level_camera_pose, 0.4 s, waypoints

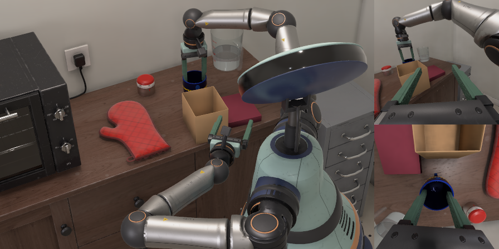R -8 1197 1743, -1 100 -1, -98 -1 -21, 52. L 108 1136 1427, 27 4 96, 96 -1 -27, 80. Camera 2086, -2 62 78, 100 3 0
R498799686499600499402499479052 L527784607527504596596499473080

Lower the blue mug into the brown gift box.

R498787686499600499402499479080
